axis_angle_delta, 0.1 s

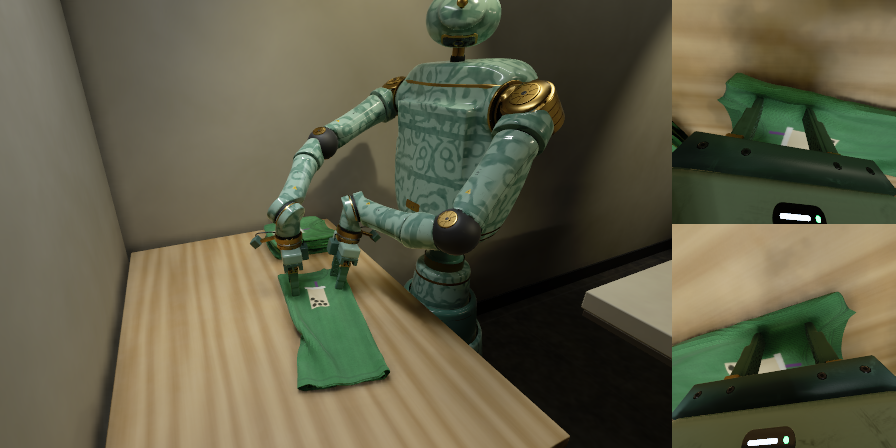R 510 -14 22, -5 1 -100, -22 -98 0, 57. L 394 11 24, 23 -6 -97, 22 97 -1, 56. Base. Camera 765 774 560, -40 -82 -40, -90 43 0

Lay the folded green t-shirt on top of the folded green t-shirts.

right position: 0.0 0.1 -0.5; rotation: 0.22 -0.97 0.07 0.1
left position: 0.0 0.0 -0.3
base: 0.0 0.0 0.0
